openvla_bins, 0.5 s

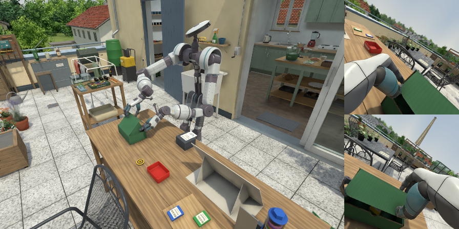R -350 5 1573, -21 91 35, -83 2 -55, 55, tips 18 22 152, 30 96 155, 6 98 155. L -251 119 1478, -85 51 14, -13 -46 88, 0, tips 21 -42 153, 26 -65 155, 9 -56 79. Base. Camera 934, -2 -87 -49

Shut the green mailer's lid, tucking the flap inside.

128 129 127 124 124 133 84 128 129 128 128 127 128 128 128 128 128 128 128 128 128 128 1 128 128 128 128 128 128 128 128 128 128 128 128
